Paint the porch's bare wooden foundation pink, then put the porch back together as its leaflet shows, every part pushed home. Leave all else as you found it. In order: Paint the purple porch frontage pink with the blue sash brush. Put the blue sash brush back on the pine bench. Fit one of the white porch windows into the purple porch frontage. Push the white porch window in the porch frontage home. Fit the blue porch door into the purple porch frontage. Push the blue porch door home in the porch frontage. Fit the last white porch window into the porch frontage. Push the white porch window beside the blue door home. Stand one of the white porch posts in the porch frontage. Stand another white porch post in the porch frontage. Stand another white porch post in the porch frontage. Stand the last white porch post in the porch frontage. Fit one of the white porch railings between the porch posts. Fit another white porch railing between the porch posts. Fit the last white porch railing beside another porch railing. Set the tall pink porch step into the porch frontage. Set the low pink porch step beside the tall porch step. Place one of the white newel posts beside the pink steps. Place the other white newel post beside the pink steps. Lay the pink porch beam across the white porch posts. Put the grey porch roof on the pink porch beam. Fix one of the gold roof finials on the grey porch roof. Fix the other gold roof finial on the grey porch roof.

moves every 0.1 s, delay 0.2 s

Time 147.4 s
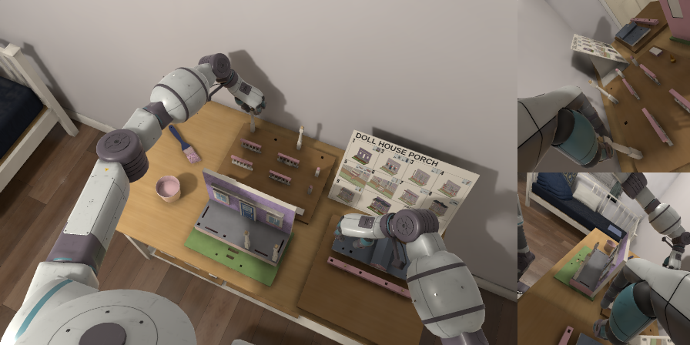C563 R564794342499600500410499543011t522536653i523580655m509555593e611742225 L492819474509598518406502534001t522458653i524428655m509445592e405745385

L500499500i503519493m500500496
L500496500t502482494m500500496
L500493500m500500496
L500490500m500500496
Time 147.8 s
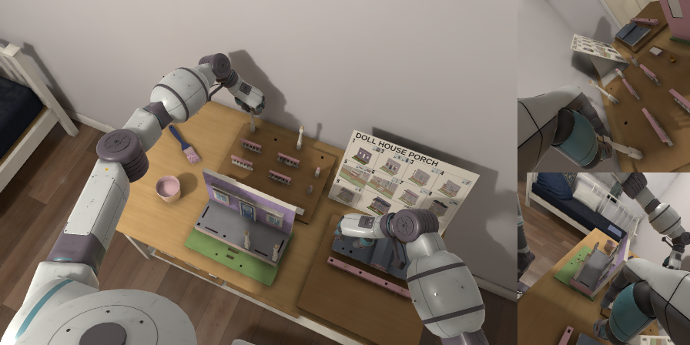C563 R564794342499600500410499543011t522536653i523580655m509555593e611742225 L492819474509598518406502534000t522457653i524428655m509446587e405745386

L500490500
L500488500m500500496
L500488500e496491502
L500492501
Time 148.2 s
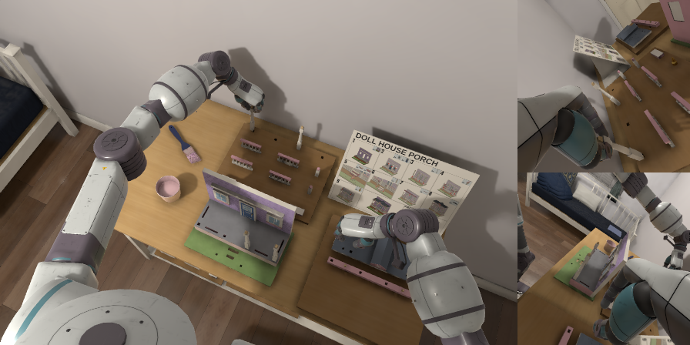C563 R564794342499600500410499543011t522536653i523580655m509555593e611742225 L492815474509598518406502534000t521457653i524428655m509446583e403743386

L500497500m500499498
hold
hold
hold
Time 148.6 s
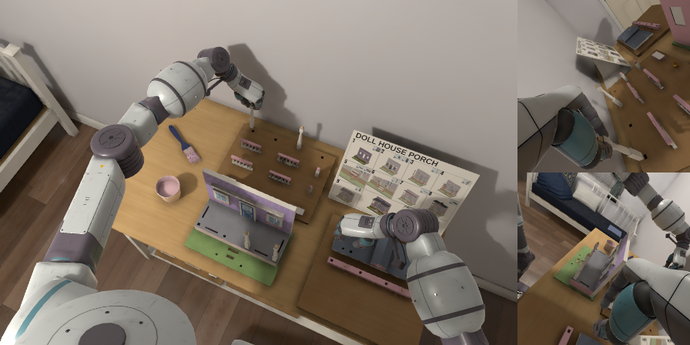C563 R564795342499600500410499543011t522536653i523580655m509555593e611742225 L492812474509598518406502534000t521457653i524428655m509445579e403741386

hold
L497493496
L492484491
L482476483
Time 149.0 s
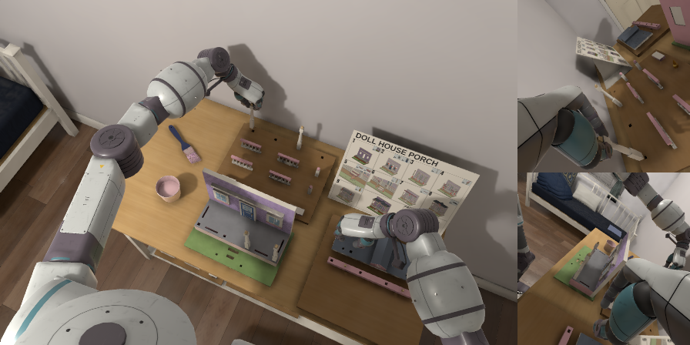C563 R564794342499600500410499543011t522536653i523580655m509555593e611742225 L492812474509598518406502534000t521457653i524428655m509444579e401741387

L474474474e440487500
L468473468e434485497
L467473464e436485493
L467476461e440487489
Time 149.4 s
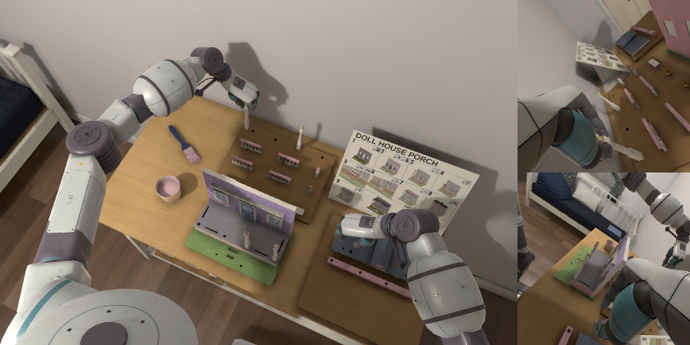C563 R564794342499600500410499543011t522536653i523580655m509555593e611742225 L484802466508598519406501534000t521457653i524428655m509444579e377735387

L468476461e444487486
L468479460e448489484
L468482458e451490483
L469483457e453490481
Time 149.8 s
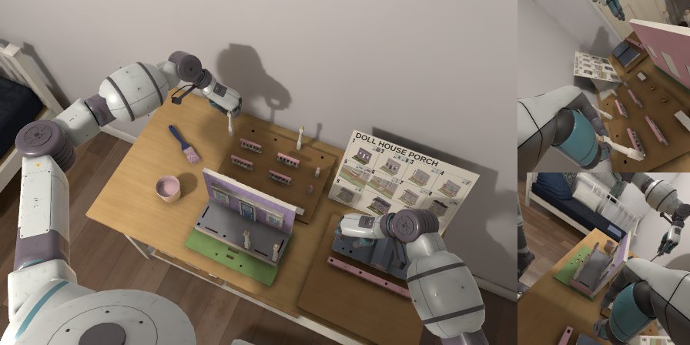C563 R564794342499600500410499543011t522536653i523580655m509555593e611742225 L470791450508598520406501534000t521457653i524428655m509444579e352730381

L470484455498500500500e456491479
L472487453e458493477
L474488452e461493476
L478492450498501500500e464494476
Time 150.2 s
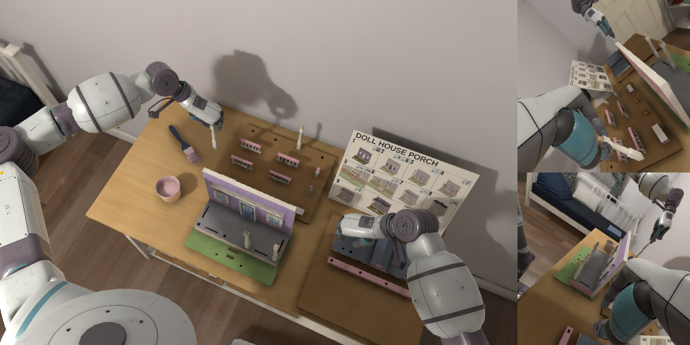C563 R564794342499600500410499543011t522536653i523580655m509555593e611742225 L456784431508598519406501534000t521457653i524428655m509444579e332726372

L482494449e466496476
L486500447e471498478
L491504446498500500500e475499480
L499508446e482500484
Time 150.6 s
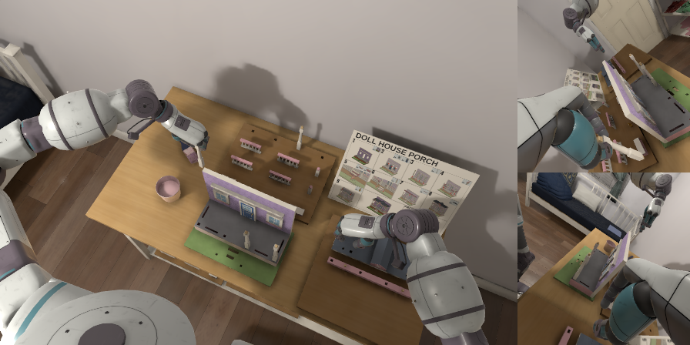C563 R564795342499600500410499543011t522536653i523580655m509555593e611742225 L447781406508598519406501534000t521457653i524428655m509444579e317724361

L506513447499500499500e489503489
L515517450e497505497
L520522453e505507505
L526524457499501499500e513509511
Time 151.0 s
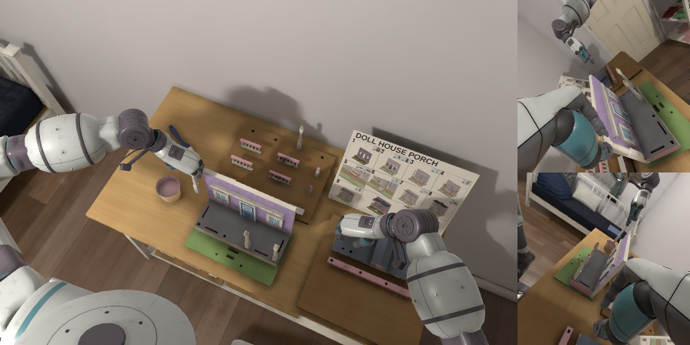C563 R564794342499600500410499543011t522536653i523580655m509555593e611742225 L447785386509598518406502534000t521457653i524428655m509444579e312724357

L529525461
L531526466
L529526472
L522522481500500499500
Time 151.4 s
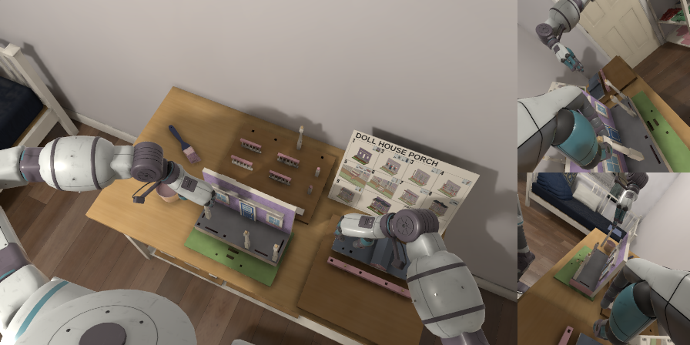C563 R564794342499600500410499543011t522536653i523580655m509555593e611742225 L459796368509598518406503534000t521457653i524428655m509444579e320729363

L514516489
L506508495
hold
L500500500
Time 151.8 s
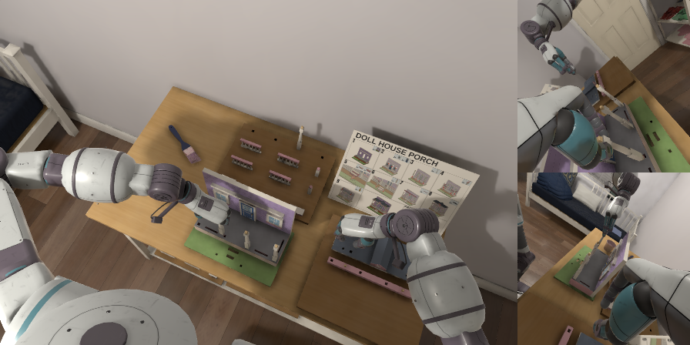C563 R564794342499600500410499543011t522536653i523580655m509555593e611742225 L467804361510598518406503534000t521457653i524428655m509444579e326735367

hold
hold
hold
L500502500500500499500
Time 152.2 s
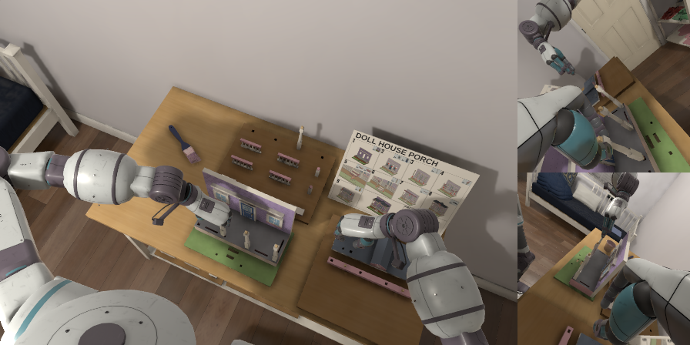C563 R564794342499600500410499543011t522536653i523580655m509555593e611742225 L467804361510598518406504534000t521457653i524428655m509444579e326735367

L500505500
L499505500
L500504500
L500503500
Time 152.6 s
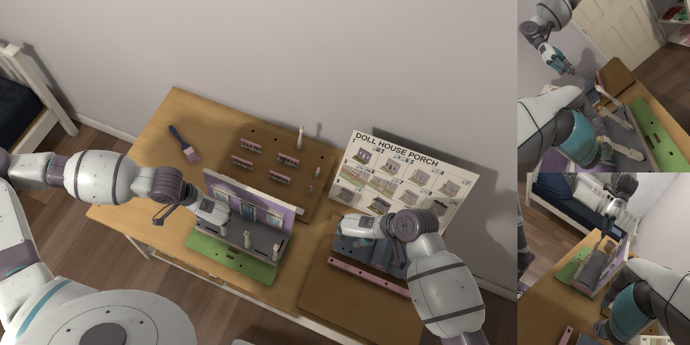C563 R564794342499600500410499543011t522536653i523580655m509555593e611742225 L467806361511598518406504534000t521457653i524428655m509444579e326736367

L500503500
L500503500
L500503500
L500502500
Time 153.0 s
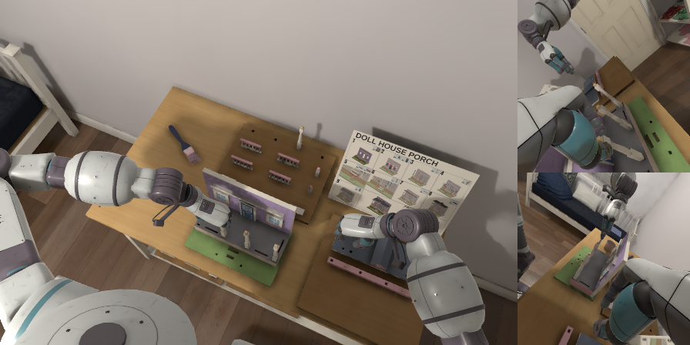C563 R564794342499600500410499543011t522536653i523580655m509555593e611742225 L467807361511598518406504534000t521457653i524428655m509444579e326736367

hold
hold
L500503500
L500506500500499500500e502500501
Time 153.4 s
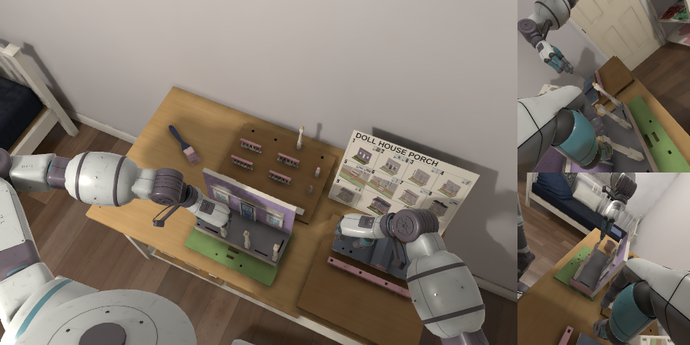C563 R564794342499600500410499543011t522536653i523580655m509555593e611742225 L467808361511598518406504534000t521457653i524428655m509444579e326736367

L500507500
L500505501t503486496i502514495
Lt501495499i501505499
L500501500t500501500i500499500
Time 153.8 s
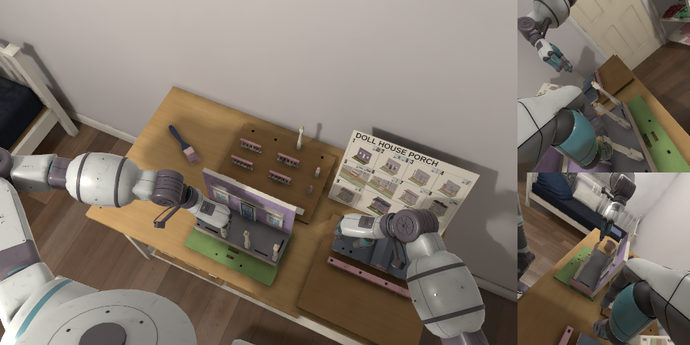C563 R564794342499600500410499543011t522536653i523580655m509555593e611742225 L467810361511598518406504533000t521457653i524428655m509444579e326737367

hold
Lt500501500
Li500499500
Lt500503500i499497500
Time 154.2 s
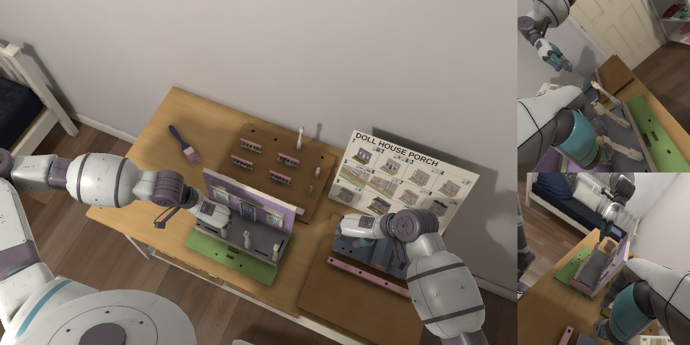C563 R564794342499600500410499543011t522536653i523580655m509555593e611742225 L467810361511598518406504533003t521459653i524426655m509444579e326737367

Lt500506500i499494500m500501503
Lm500503505
Lt501502500m500501508
hold
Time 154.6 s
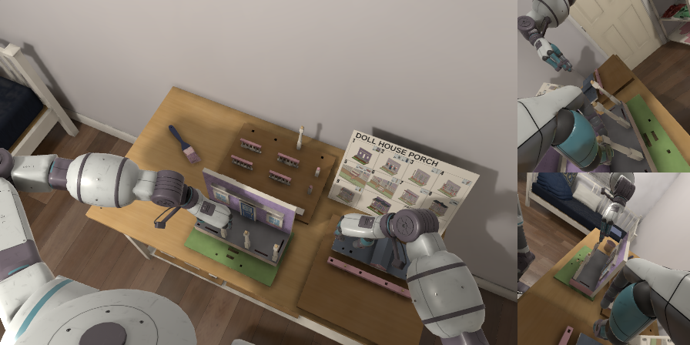C563 R564794342499600500410499543011t522536653i523580655m509555593e611742225 L467810361511598518406504533009t521464653i523421655m509446582e326737367

Lm500500504
Lm500500503
Lm500500503
Lm500500503
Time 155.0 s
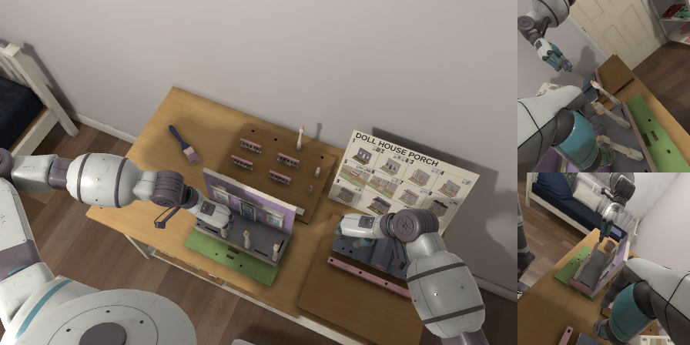C563 R564794342499600500410499543011t522536653i523580655m509555593e611742225 L467810361511598518406504533010t522464653i523420655m509447588e326737367

L500499500m500500503
L500492500m500499502
L500485500
L500480500
